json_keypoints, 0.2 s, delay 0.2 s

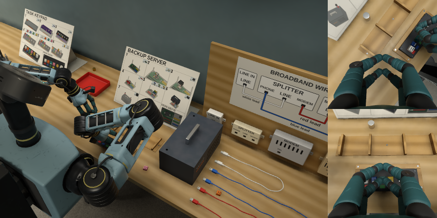R 411 58 858, 58 0 -81, -1 -100 0, 0, tips 19 -5 132, 19 7 132, -19 7 131, -19 -6 131. L 454 202 900, 23 -32 -92, -81 -58 0, 0, tips 19 7 130, 19 -7 130, -19 -6 130, -19 7 130. Base. Camera -215 -634 1872, 61 39 -69, 54 -84 0
{"right": {"points": [341.0, 58.1, 955.4, 411.1, 68.0, 858.0, 411.0, 48.0, 857.9], "thumb": [18.6, -4.7, 131.6], "index": [18.6, 7.5, 132.0], "middle": [-18.6, 7.3, 131.3], "ring": [-18.6, -5.5, 130.9]}, "left": {"points": [426.3, 239.7, 1010.6, 445.8, 195.9, 900.1, 462.1, 207.6, 900.2], "thumb": [18.5, 6.5, 130.4], "index": [18.6, -6.6, 130.4], "middle": [-18.6, -6.3, 130.3], "ring": [-18.6, 6.9, 130.2]}, "base": [0.0, 0.0, 0.000]}

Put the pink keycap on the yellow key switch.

{"right": {"points": [340.4, 58.0, 959.2, 410.9, 67.3, 862.1, 410.8, 47.3, 862.1], "thumb": [18.6, -3.7, 129.6], "index": [18.6, 2.5, 129.1], "middle": [-18.6, 1.6, 129.1], "ring": [-18.6, 0.5, 129.0]}, "left": {"points": [425.8, 239.5, 1011.2, 445.5, 195.8, 900.7, 461.7, 207.5, 900.8], "thumb": [18.5, 5.0, 129.7], "index": [18.6, -2.0, 128.5], "middle": [-18.6, -2.3, 128.6], "ring": [-18.6, 3.9, 128.9]}}
